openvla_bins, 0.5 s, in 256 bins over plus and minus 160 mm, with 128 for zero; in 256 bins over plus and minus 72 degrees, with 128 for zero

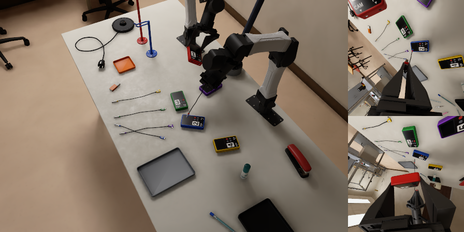R 95 -317 1384, -31 95 8, 89 26 38, 64. L 138 -142 1241, -45 44 78, 75 67 5, 10. Camera 1178, -1 -60 -80

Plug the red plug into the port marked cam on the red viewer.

126 134 123 128 129 129 185 87 98 143 175 112 90 0
